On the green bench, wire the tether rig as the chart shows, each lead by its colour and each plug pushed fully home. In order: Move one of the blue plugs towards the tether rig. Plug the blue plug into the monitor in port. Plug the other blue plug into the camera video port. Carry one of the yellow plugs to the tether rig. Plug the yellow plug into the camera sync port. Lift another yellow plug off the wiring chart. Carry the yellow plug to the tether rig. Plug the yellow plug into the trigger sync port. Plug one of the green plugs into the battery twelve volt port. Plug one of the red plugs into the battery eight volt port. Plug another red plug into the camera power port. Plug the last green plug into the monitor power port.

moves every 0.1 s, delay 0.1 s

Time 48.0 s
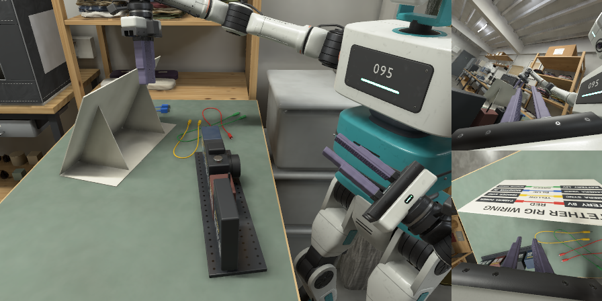C531 R442579483503597475535523591029e509540516 L552579391430461560569444545026e669623373

R495497508
R499499500501500501500
hold
R500500501500500501504
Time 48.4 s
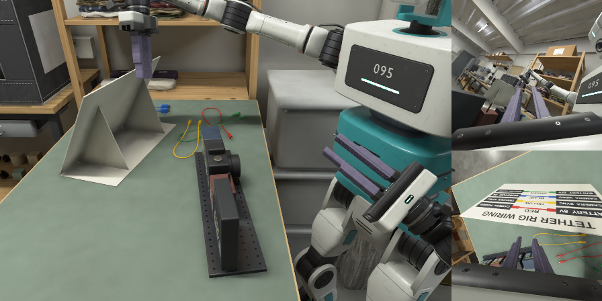C531 R440578487503596473534525591029e508538512 L552579391430461560569444545026e669623373

R504504507502499503500
R511509514505498506500
R516512518506497508500
R518513519506496509500
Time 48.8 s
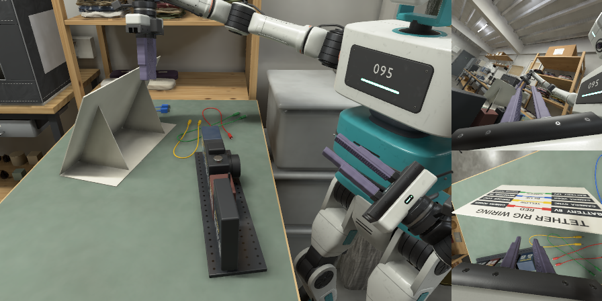C531 R443580491497597478531522592033e512541521 L552579391430461560570444545026e668623373

R521516524507495511500
R525519529509494513500
R525522535510494515500
R521523539511493516500
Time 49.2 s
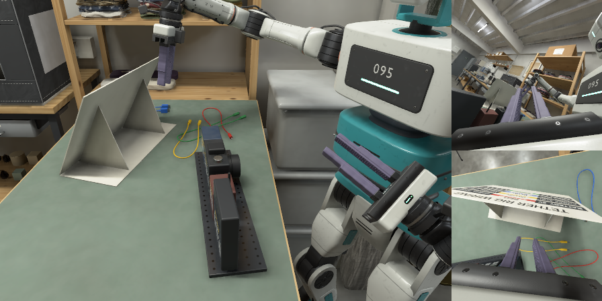C531 R453588503480597489520515597033e525548541 L552579391430461560570444545026e668623372

R514523542509494513500
R507523543505495508500
R498523545503497505500
R491522546502498504500
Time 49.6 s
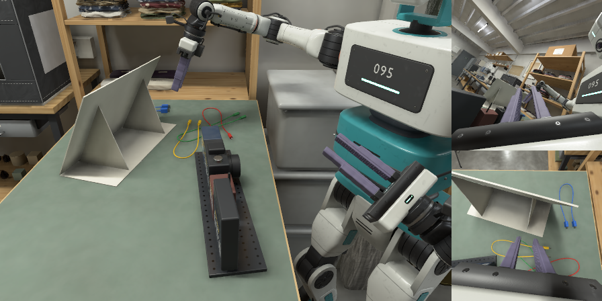C531 R458598521463593498511506599033e545555555 L552579391430461560570444545026e668623372

R488522547502497504500e517506506
R488521547502497504500e513506504
R487520546503498505500e511504503
R486520546503498505500e508503502
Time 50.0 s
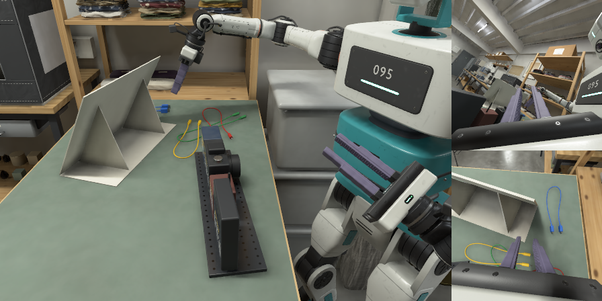C531 R453607542458591499506504600033e553557558 L552579391430461560570444545026e668624372

R486521546502498505500
R486522545502498505500
R483523535502499504500
R479525523502499503500
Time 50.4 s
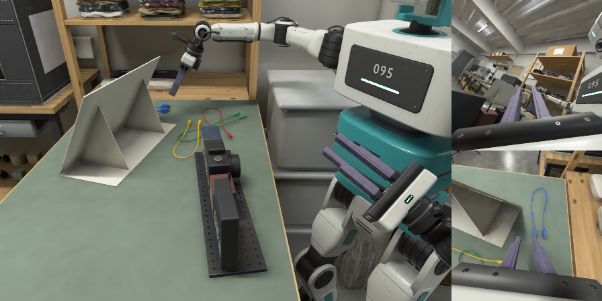C531 R447617562452588501503501600033e555558559 L552579391430461560569444545026e668623373

R475525511
R475525504
R482517500
hold
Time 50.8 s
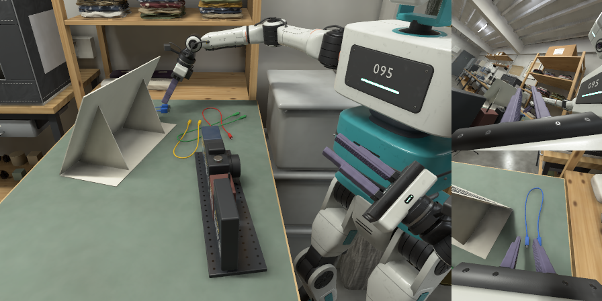C531 R437628567450587501502500600033e545557555 L552579391430461560569444545026e669623373

R499500498
hold
hold
hold
R497506501500495498500
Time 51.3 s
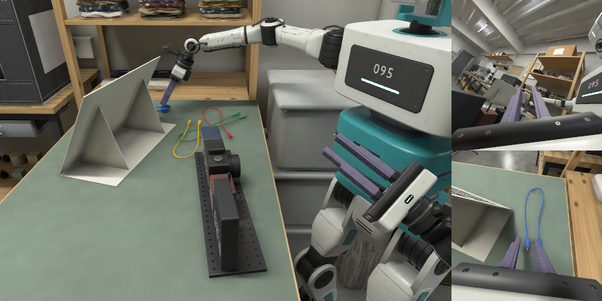C531 R436628566450587501502500600033e543557554 L552579391430461560569444545026e668623373

R494512502500491496500
R493514502500491496500
R495513501500494498500
R498511501500497499500
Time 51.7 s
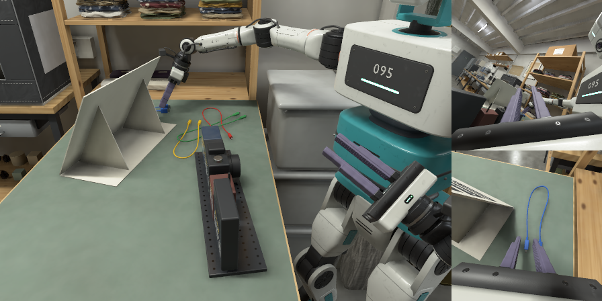C531 R434633567454589496492500600033e536557550 L552579391430461560569444545026e668623373

R500510501
R500506500
R500502500
hold
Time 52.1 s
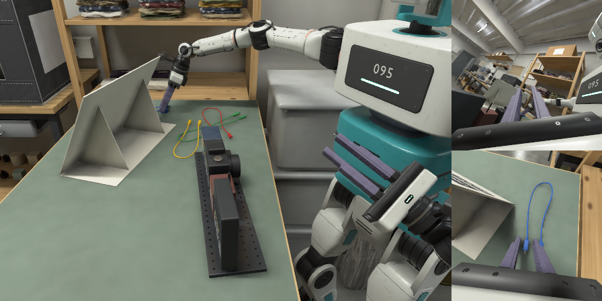C531 R433637567455589495490500599033e533558547 L552579391430461560569444545026e668623373

R500500500500500500468
hold
hold
hold
hold
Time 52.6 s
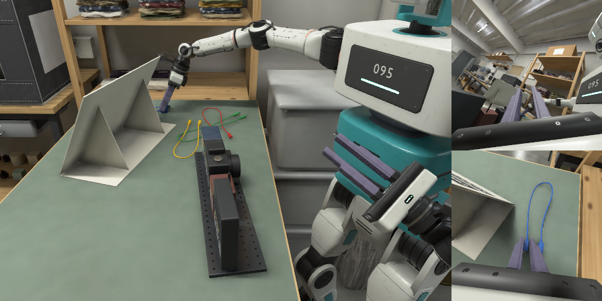C531 R433637567455589495490500599011e533558547 L552579391430461560570444545026e668623373

hold
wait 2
R504486500
R511474499
R524475490
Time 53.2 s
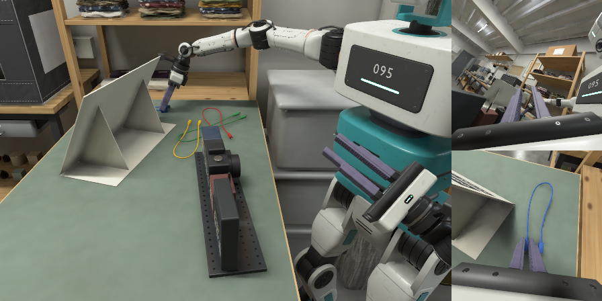C531 R434634567455589495490500599011e534557549 L552579391430461560569444545026e668623373

R535484480
R540489472e549507521
R541492466e545508516
R534494458e531506509
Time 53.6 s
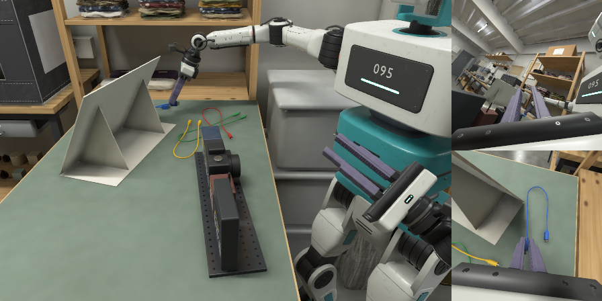C531 R447626560454589496490499599011e553558558 L552579391430461560570444545026e668624372

R525497451499501499500e519503505
R515500446
R509502444
R505500444500501499500
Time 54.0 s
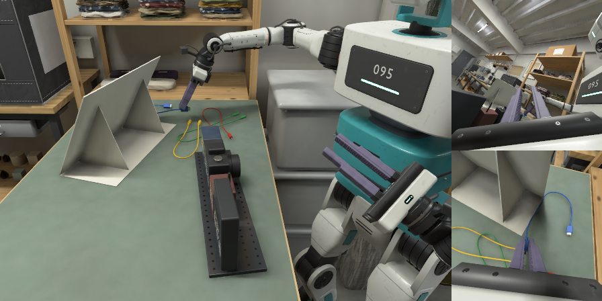C531 R459624540454589496491500600011e562559561 L552579391430461560570444545026e668624372

R505501444
R505500444499501500500
R505500444499501500500
R505500445499501500500
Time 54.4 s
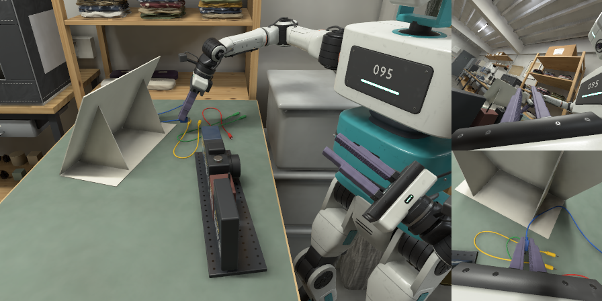C531 R461624515455589497493500600011e554557559 L552579391430461560570444545026e668624372

R504501445500501500500
R501501445500501500500
R499501444499501500500e459493474 Le500499500
R495501443494502500500
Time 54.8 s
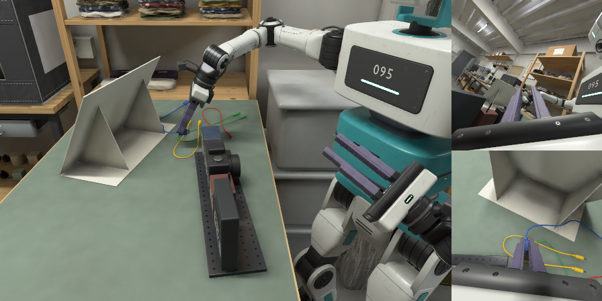C531 R462624491454589498495499600011e538556551 L552579391430461560569444545026e668624372

R491500443489502500500
R488502443485501499500
R484501443483501500500
R482502444482501500500
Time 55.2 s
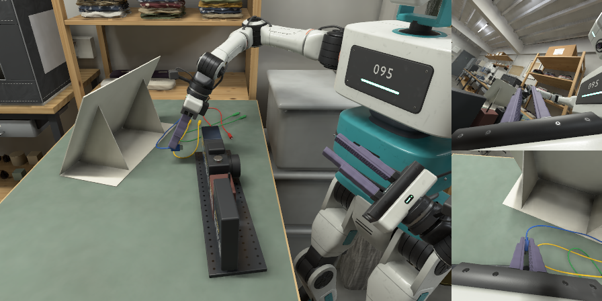C531 R459625466455588487498513599011e524554540 L552579391430461560569444545026e668624372

R481502444483502500500
R480501444483502500500
R480501445482502501500e483505475
R482504452481501501500e488508480
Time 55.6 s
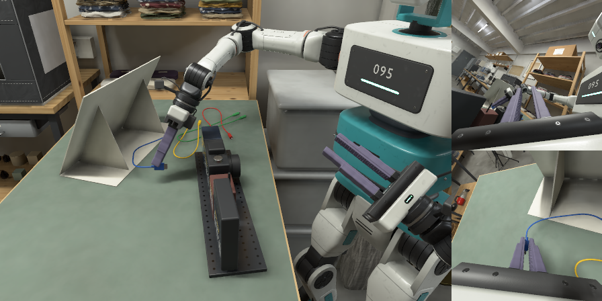C531 R450626441455583467501538593011e515556529 L552579391430461560569444545026e669624372

R484508462481501501500
R489512480482501501500
R495515497484500501500
R499515506485500501500
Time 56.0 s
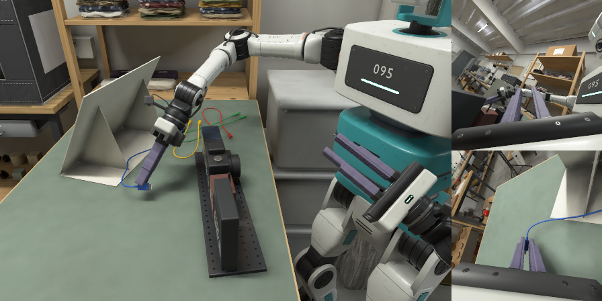C531 R444630424454571447502561579011e511561523 L552579391430461560569444545026e669624372

R499514509487500501513
R499509506492500501500
hold
R500500501
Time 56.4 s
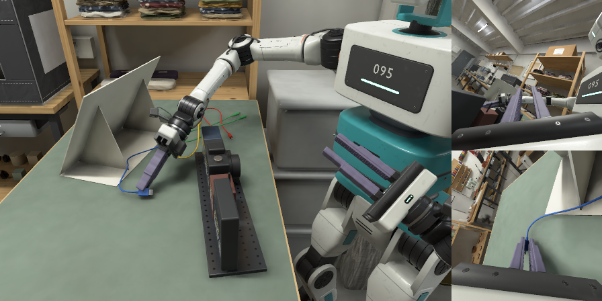C531 R444635427453560435501574567011e515566528 L552579391430461560569444545026e669624372

hold
hold
R500500500501500499512
R500494504502500499500
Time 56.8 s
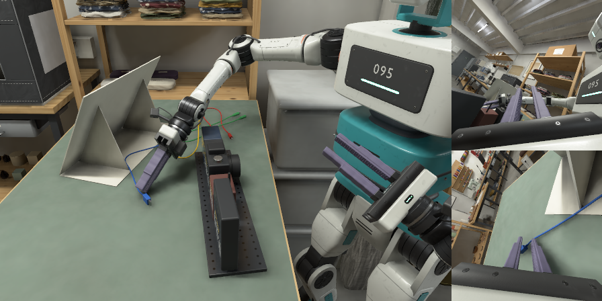C531 R444635427453559435501575567024e515567528 L552579391430461560570444545026e668624372

R500491511506499497500
R500490507513497493500
R502496500521495488500
R502500496525494485500
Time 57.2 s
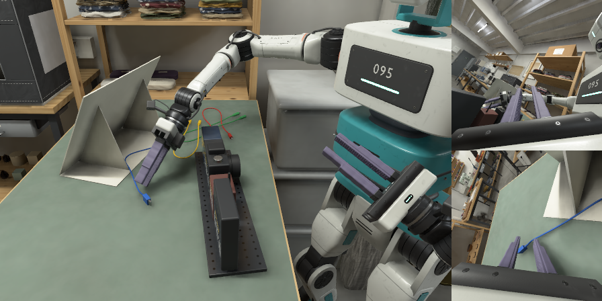C531 R444632429458568440504568574036e514562527 L552579391430461560570444545026e668624372

R502500497526494485500
R503499498526494486500
R503498498526494486500
R502497499524494487500
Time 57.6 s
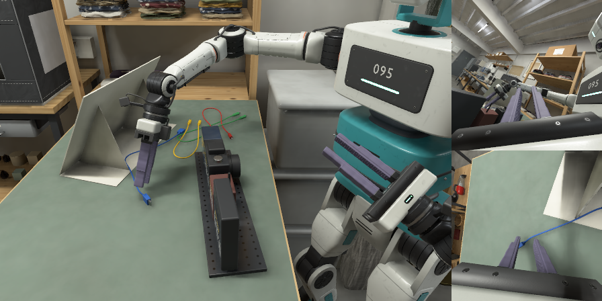C531 R445632428480593468507534594036e505555507 L552579391430461560569444545026e668624372

R502497499521495488500
R502497500517496491500
R501499500509498496500
R500500501503500499500
